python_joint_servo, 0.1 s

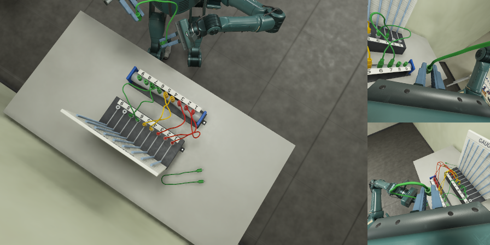R joints 140 23 -73 61 -63 87 8, 437 -45 528, 50 61 -61, 77 -64 0, 13. L joints 112 53 -80 120 -66 34 30, 408 13 303, 32 -90 -29, -79 -42 45, 13. Torso joints 197. Base. Camera 845 150 1187, -13 -2 -99, -11 99 0
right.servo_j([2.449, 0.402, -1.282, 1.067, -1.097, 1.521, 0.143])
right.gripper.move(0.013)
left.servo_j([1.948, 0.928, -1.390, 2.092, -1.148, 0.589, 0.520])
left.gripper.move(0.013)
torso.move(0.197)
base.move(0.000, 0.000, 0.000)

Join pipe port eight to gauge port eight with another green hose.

right.servo_j([2.391, 0.471, -1.278, 1.137, -1.099, 1.496, 0.106])
right.gripper.move(0.000)
left.servo_j([1.972, 0.908, -1.425, 2.092, -1.207, 0.603, 0.558])
left.gripper.move(0.000)
